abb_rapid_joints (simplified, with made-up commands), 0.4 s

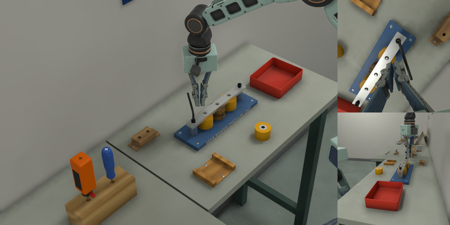R joints -41 39 -2 85 2 56 60, 465 356 108, 0 1 -100, 38 93 1, 4. Torso joints 384. Base. Camera -704 1002 1199, 69 -32 -65, -45 -89 -4
MoveAbsJ [-40.5,39.1,-2.0,85.3,1.9,55.5,60.1], v10, fine, tool0;
g_MoveTo 4.0;
Set_torso [384.5];
Set_base [0.0,0.0,0.0];

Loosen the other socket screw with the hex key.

MoveAbsJ [-41.1,39.5,-2.0,84.5,1.8,55.8,60.8], v20, fine, tool0;
g_MoveTo 7.0;
Set_base [-0.1,0.1,0.0];
